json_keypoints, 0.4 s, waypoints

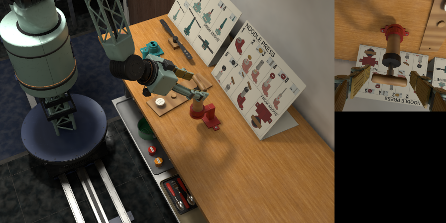R 448 -675 1053, 77 0 -64, 0 100 -1, 101. Camera -123 -1591 2241, 28 56 -78, 90 -44 0
{"arm": {"points": [355.8, -674.4, 1129.3, 448.4, -735.0, 1053.2, 447.9, -614.2, 1052.2]}}

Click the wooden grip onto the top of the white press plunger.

{"arm": {"points": [344.3, -674.2, 1149.3, 436.8, -734.9, 1073.1, 436.3, -614.2, 1072.1]}}
